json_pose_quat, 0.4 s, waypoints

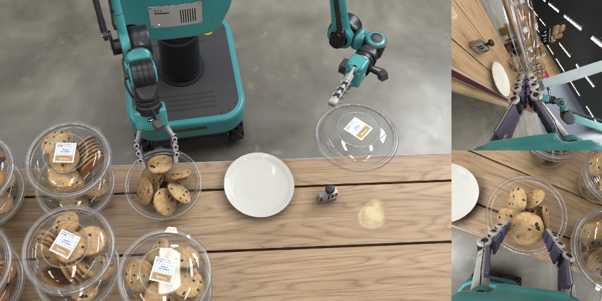R 669 -101 118, 53 3 -85, 5 -100 0, 74. L 584 405 168, 74 -67 8, -12 -2 99, 0. Camera 1351 -24 1435, -46 7 -89, 15 99 0
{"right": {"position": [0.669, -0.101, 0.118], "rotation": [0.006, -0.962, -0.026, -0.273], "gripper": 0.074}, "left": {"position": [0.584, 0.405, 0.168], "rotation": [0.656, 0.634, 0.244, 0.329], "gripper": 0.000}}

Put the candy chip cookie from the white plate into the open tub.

{"right": {"position": [0.669, -0.101, 0.107], "gripper": 0.073}, "left": {"position": [0.584, 0.405, 0.169]}}
